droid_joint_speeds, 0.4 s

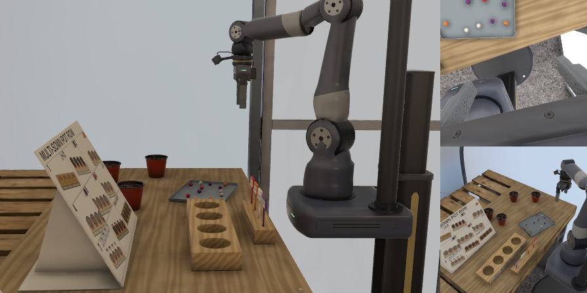R joints 40 3 94 0 83 -40, 304 -207 280, 0 0 -100, 0 -100 0, 110. Torso joints 514. Base. Camera 450 1513 447, -5 -98 -18, -100 4 2

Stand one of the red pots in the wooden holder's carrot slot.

[0.00, 0.00, 0.00, 0.00, 0.00, 0.00, 0.00, 0.000, 0.071, -0.112, 0.118]
